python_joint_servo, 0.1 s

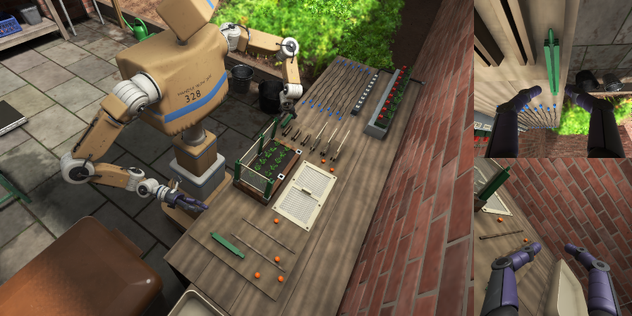R joints -21 62 -49 113 55 10 80, 362 -343 235, 97 25 0, 16 -60 78, 38, tips 0 -28 146, 0 27 147. L joints 76 45 -118 89 -75 -30 142, 326 496 77, 0 50 -87, -100 -1 0, 38, tips 0 28 146, 0 -27 147. Torso joints 647. Base. Camera 675 -620 1073, -33 52 -79, 82 58 4
right.servo_j([-0.364, 1.079, -0.853, 1.976, 0.953, 0.178, 1.388])
right.gripper.move(0.038)
right.move_thumb(0.000, -0.028, 0.146)
right.move_index(0.000, 0.027, 0.147)
left.servo_j([1.325, 0.787, -2.065, 1.558, -1.303, -0.525, 2.478])
left.gripper.move(0.038)
left.move_thumb(0.000, 0.028, 0.146)
left.move_index(0.000, -0.027, 0.147)
torso.move(0.647)
base.move(0.000, 0.000, 0.000)

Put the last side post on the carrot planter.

left.servo_j([1.314, 0.783, -2.066, 1.544, -1.289, -0.527, 2.468])
